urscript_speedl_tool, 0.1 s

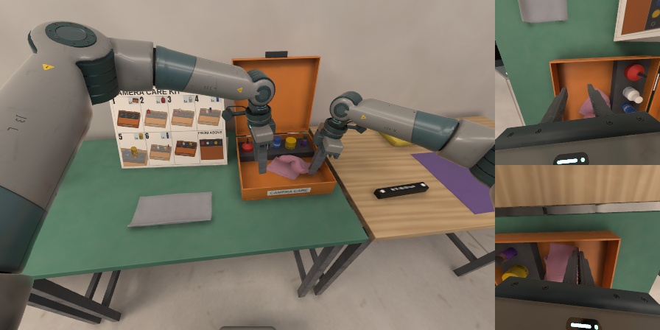R 240 522 515, -15 99 0, -7 -1 -100, 3. L 42 457 481, 7 100 1, -20 1 98, 50. Base. Head 0 44. Camera 561, 0 69 72, 100 0 0

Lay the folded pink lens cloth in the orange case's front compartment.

speedl(in_tool([0.007, 0.003, -0.012, -0.04, -0.41, -0.13]), a=5) # right
rq_move(244) # right
speedl(in_tool([-0.100, 0.032, 0.017, 0.05, 0.08, -0.67]), a=5) # left
rq_move(155) # left
set_base([0.000, 0.000, 0.00])
set_head([0.00, 0.00])
